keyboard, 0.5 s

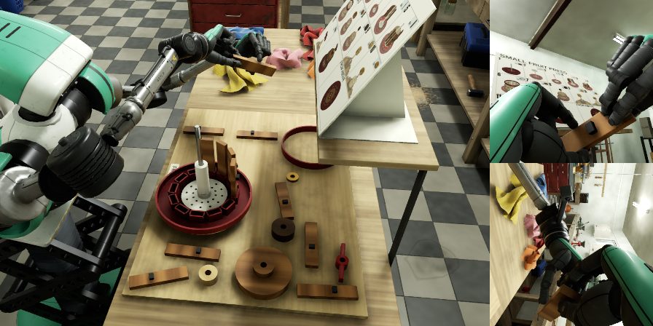R -28 507 981, 77 58 26, -20 -17 96, 7, tips 15 34 124, 23 57 125, 7 56 125, -10 40 62, -21 40 56. L 27 527 1005, 23 19 -95, -44 89 7, 20, tips 15 -19 125, 16 -62 126, 7 -45 62, -10 -43 56, -22 -42 51. Base. Camera 826, -1 66 75, 100 1 0

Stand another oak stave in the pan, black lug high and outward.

R> a14 f5 s12 k3 q3 j4 x7 ring 0 1 -4 little -1 1 -4 L> a24 f18 w40 i9 e2 l3 z11 thumb 0 5 0 index -1 -14 -1 middle 0 1 7 ring 1 2 6 little 1 2 5
